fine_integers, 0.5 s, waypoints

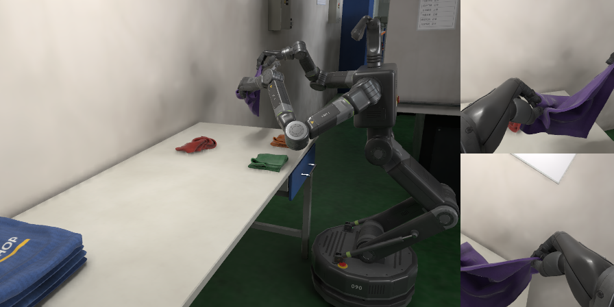R 597 -62 1162, 59 20 -78, 79 7 62, 0, tips 16 42 124, 22 52 126, 3 47 125, -13 47 122, -28 49 109. L 591 128 1068, 37 -60 -71, -92 -13 -37, 0, tips 15 -41 124, 22 -55 127, 4 -57 125, -12 -48 121, -28 -50 109. Base. Camera -92 1843 1405, 39 -86 -33, -91 -41 -3
59651,-6169,116159,17647,20255,8212,0,1551,4189,12410,2198,5229,12627,269,4704,12513,-1261,4656,12206,-2804,4930,10916,59063,12840,106825,19463,-19478,11054,0,1481,-4113,12370,2185,-5508,12684,403,-5672,12456,-1245,-4814,12132,-2761,-5014,10942,0,0,0

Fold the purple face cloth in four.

59574,-4622,119173,16723,19697,7643,25,2076,8099,10049,1796,2491,11185,569,3549,11808,-1261,4650,12206,-2791,4954,10915,58099,10416,104662,19533,-16085,11873,0,2111,-7930,10043,1869,-2849,11358,413,-4693,11955,-1245,-4806,12132,-2756,-5009,10942,-17,-4,2
